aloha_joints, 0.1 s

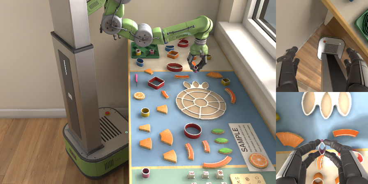R joints 36 -20 73 54 129 137 -51, 407 -432 49, 0 1 -100, -80 60 0, 6, tips 19 -10 146, 18 12 146, -18 11 146, -18 -11 146. L joints -4 -67 61 118 121 147 -139, 240 185 67, 0 0 -100, 11 -99 0, 126, tips 18 74 147, 18 -74 147, -18 -74 147, -18 74 147. Torso joints 687. Base. Camera -647 -1241 825, 50 63 -60, 79 -61 2
[-0.070, -1.165, 1.058, 2.068, 2.107, 2.568, -2.424, 1.00, 0.018, 0.074, 0.147, 0.018, -0.074, 0.147, -0.018, -0.074, 0.147, -0.018, 0.074, 0.147, 0.625, -0.346, 1.280, 0.938, 2.245, 2.389, -0.888, 0.05, 0.019, -0.010, 0.146, 0.018, 0.012, 0.146, -0.018, 0.011, 0.146, -0.018, -0.011, 0.146, 0.687, 0.000, 0.000, 0.000]

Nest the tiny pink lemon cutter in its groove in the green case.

[-0.069, -1.165, 1.058, 2.068, 2.107, 2.568, -2.424, 1.00, 0.018, 0.074, 0.147, 0.018, -0.074, 0.147, -0.018, -0.074, 0.147, -0.018, 0.074, 0.147, 0.576, -0.359, 1.319, 0.936, 2.207, 2.441, -0.875, 0.00, 0.019, -0.008, 0.146, 0.018, 0.008, 0.145, -0.018, 0.008, 0.145, -0.018, -0.008, 0.145, 0.687, 0.000, 0.000, 0.000]
